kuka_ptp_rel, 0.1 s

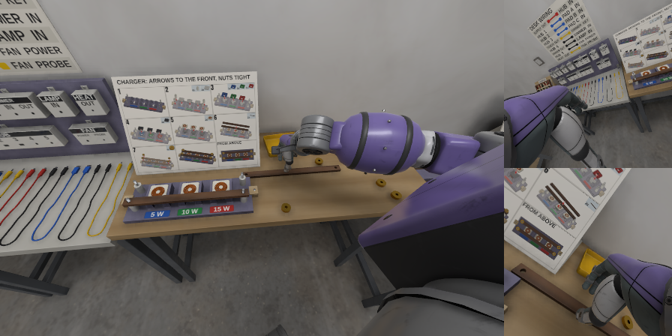R joints 37 72 -30 123 30 -72 73, 447 -350 54, 1 0 -100, 90 -43 0, 34, tips 15 22 125, 24 72 126, 6 71 126, -10 40 66. L joints 125 116 -46 138 112 -95 27, 240 360 378, 0 0 -100, -100 0 0, 96, tips 15 12 123, 21 -106 124, 4 -106 125, -13 -107 122. Torso joints 442. Base. Head -32 49. Camera 148 -41 503, 56 -35 -75, -53 -85 0

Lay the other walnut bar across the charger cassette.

R: PTP_REL {A1 -1.35, A2 1.25, A3 0.22, A4 -0.48, A5 0.00, A6 1.93, A7 0.53}
R: GRIP(34.1)
